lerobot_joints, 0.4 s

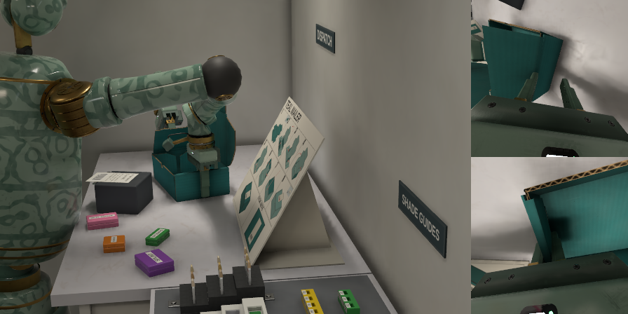R joints 119 47 -127 118 -111 75 -111, 437 -225 18, 1 0 -100, 38 93 0, 9. L joints 82 23 -71 75 134 -94 53, 533 18 72, -24 -59 -77, 29 72 -64, 45. Torso joints 269. Base. Camera -696 -1597 610, 65 71 -27, 73 -68 -3
{"right_j1.pos": 119.1, "right_j2.pos": 46.5, "right_j3.pos": -127.2, "right_j4.pos": 118.5, "right_j5.pos": -111.0, "right_j6.pos": 74.8, "right_j7.pos": -111.0, "right_grip.pos": 8, "left_j1.pos": 81.8, "left_j2.pos": 22.7, "left_j3.pos": -70.9, "left_j4.pos": 75.0, "left_j5.pos": 134.3, "left_j6.pos": -94.4, "left_j7.pos": 53.1, "left_grip.pos": 41, "t1.pos": 269.2, "forward.pos": 0.0, "left.pos": 0.0, "turn_left.pos": 0.0}

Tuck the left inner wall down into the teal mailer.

{"right_j1.pos": 118.8, "right_j2.pos": 46.6, "right_j3.pos": -127.2, "right_j4.pos": 118.2, "right_j5.pos": -110.7, "right_j6.pos": 74.6, "right_j7.pos": -111.2, "right_grip.pos": 6, "left_j1.pos": 83.3, "left_j2.pos": 21.8, "left_j3.pos": -71.2, "left_j4.pos": 76.3, "left_j5.pos": 134.6, "left_j6.pos": -94.1, "left_j7.pos": 55.7, "left_grip.pos": 41, "t1.pos": 269.1, "forward.pos": 0.0, "left.pos": 0.0, "turn_left.pos": 0.0}
